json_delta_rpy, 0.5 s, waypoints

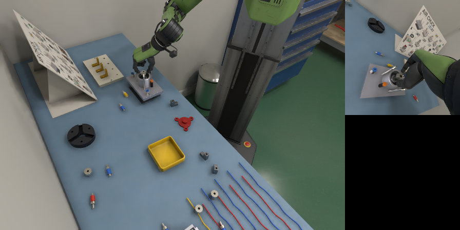R 340 -386 124, -14 -12 -98, 58 -82 2, 14, tips 15 26 125, 15 68 125, 7 43 74, -10 41 65. Base. Camera 1006 31 758, -60 -24 -76, -43 90 6

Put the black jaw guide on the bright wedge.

{"arm": {"position": {"x": -0.6, "y": -0.5, "z": 27.2}, "thumb": {"thumb_x": -0.1, "thumb_y": 0.1, "thumb_z": 0.0}, "index": {"index_x": -0.2, "index_y": -0.4, "index_z": 0.0}, "middle": {"middle_x": -0.1, "middle_y": 0.5, "middle_z": 0.0}, "ring": {"ring_x": 0.0, "ring_y": 0.0, "ring_z": 0.1}}}
